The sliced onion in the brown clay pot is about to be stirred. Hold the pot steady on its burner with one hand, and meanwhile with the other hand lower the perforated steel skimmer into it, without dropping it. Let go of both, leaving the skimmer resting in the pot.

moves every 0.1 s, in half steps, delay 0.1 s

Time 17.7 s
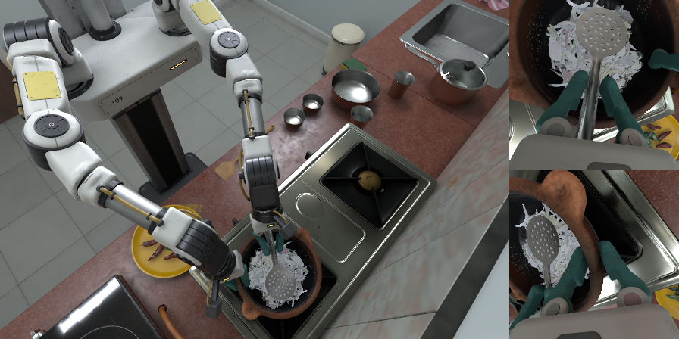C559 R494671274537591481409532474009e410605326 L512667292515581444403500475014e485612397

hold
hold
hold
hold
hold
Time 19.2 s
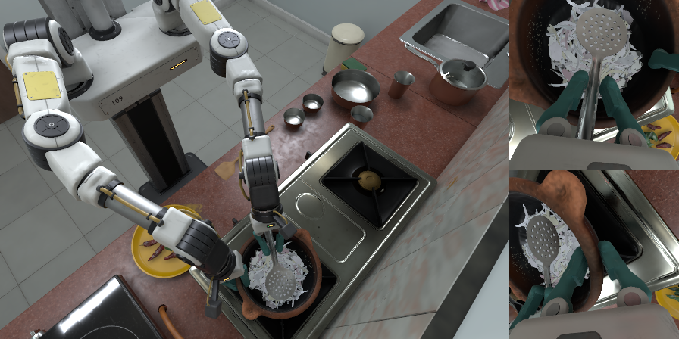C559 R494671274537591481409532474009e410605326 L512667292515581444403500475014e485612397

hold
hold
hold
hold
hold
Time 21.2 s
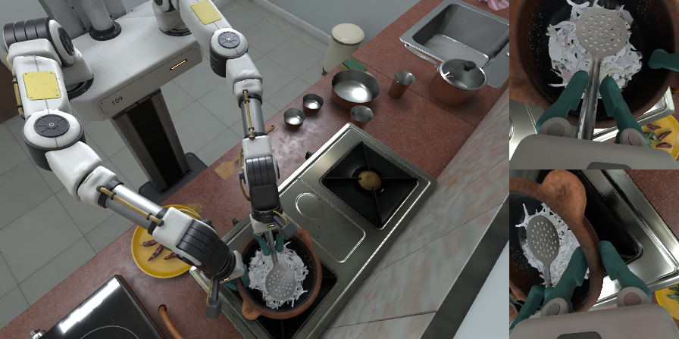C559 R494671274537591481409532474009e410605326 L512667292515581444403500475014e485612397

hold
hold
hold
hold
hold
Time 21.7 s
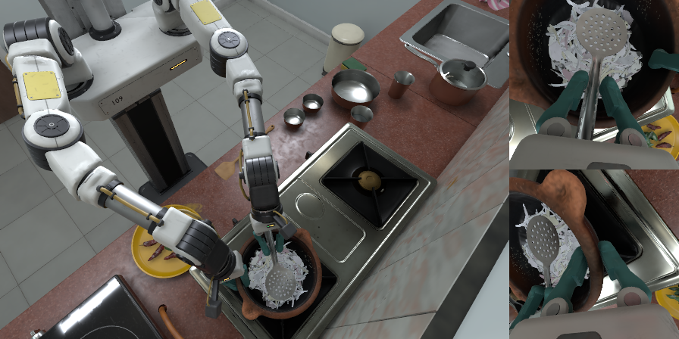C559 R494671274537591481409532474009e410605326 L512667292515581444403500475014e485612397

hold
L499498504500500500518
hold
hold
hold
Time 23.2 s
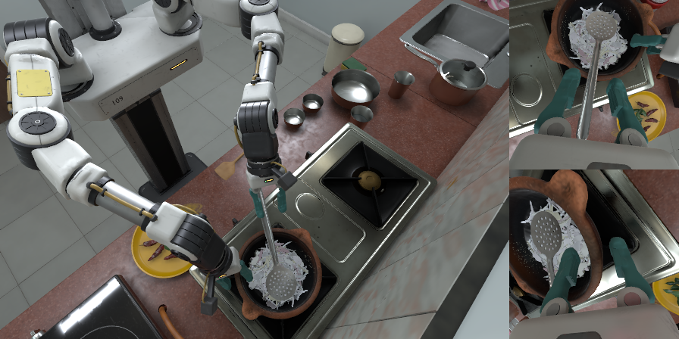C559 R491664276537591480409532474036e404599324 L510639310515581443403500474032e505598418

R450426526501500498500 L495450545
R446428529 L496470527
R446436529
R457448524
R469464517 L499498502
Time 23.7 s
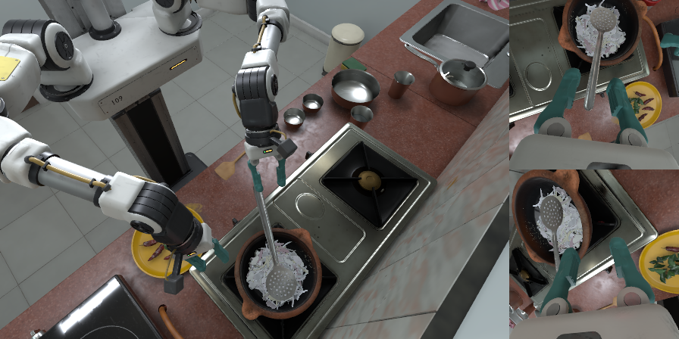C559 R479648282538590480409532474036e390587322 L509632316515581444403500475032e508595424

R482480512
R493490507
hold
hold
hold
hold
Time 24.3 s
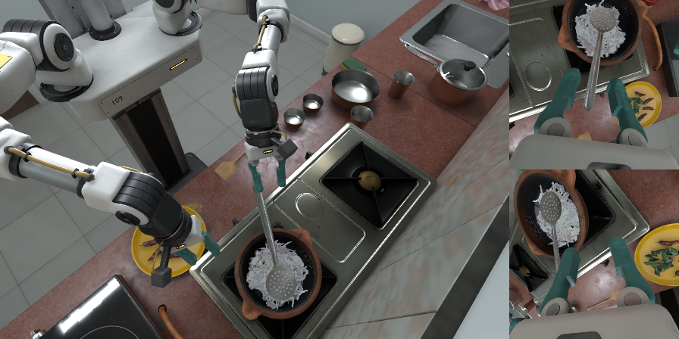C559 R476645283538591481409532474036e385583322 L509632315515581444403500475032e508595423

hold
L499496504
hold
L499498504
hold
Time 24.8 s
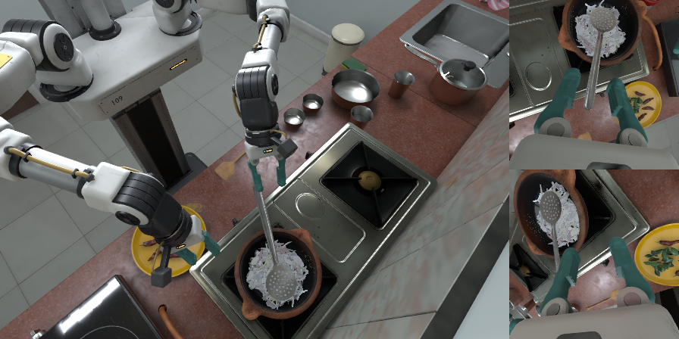C559 R476645283538591481409532474036e385583322 L509632316515581444403500475032e508595424

hold
hold
hold
hold
hold
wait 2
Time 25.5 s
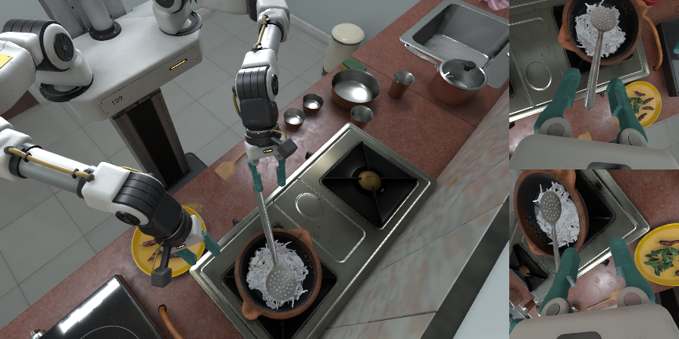C559 R476645283538591481409532474036e385583322 L509632316515581444403500475032e508595424

hold
hold
hold
hold
hold
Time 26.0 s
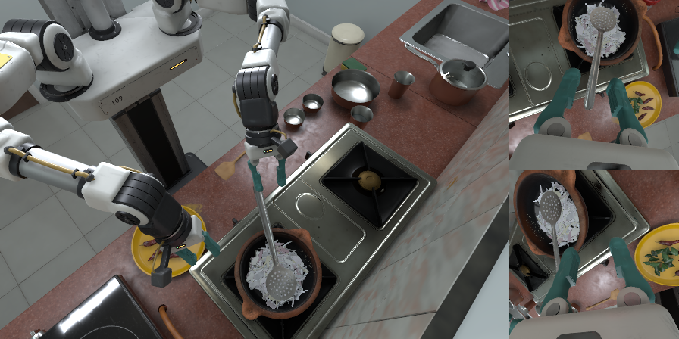C559 R476645283538591481409532474036e385583322 L509632316515581444403500475032e508595424

hold
hold
hold
hold
hold
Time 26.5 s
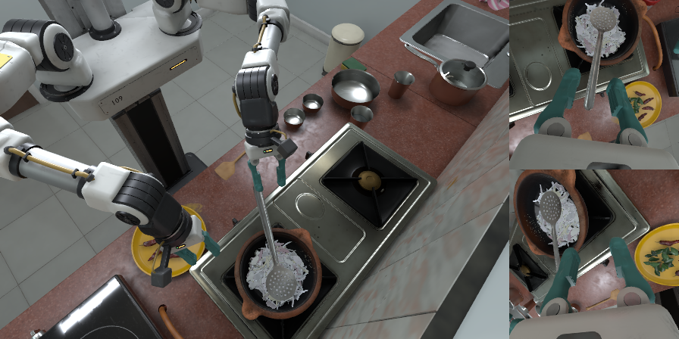C559 R476645283538591481409532474036e385583322 L509632316515581444403500475032e508595424

done
